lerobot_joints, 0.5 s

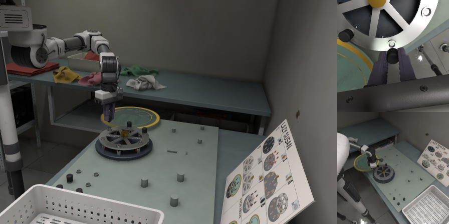R joints -35 94 96 142 92 83 -34, 484 -176 122, 0 0 -100, -95 -30 0, 18. Torso joints 637. Base. Camera 39 -1178 579, 56 74 -36, 81 -58 7
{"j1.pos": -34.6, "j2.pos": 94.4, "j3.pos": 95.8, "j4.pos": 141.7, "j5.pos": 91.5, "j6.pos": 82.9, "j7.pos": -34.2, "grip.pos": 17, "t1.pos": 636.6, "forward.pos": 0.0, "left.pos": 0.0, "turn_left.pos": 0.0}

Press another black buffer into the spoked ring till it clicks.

{"j1.pos": -34.5, "j2.pos": 93.9, "j3.pos": 97.7, "j4.pos": 141.5, "j5.pos": 93.5, "j6.pos": 82.3, "j7.pos": -34.9, "grip.pos": 0, "t1.pos": 636.6, "forward.pos": -0.1, "left.pos": 0.0, "turn_left.pos": 0.0}
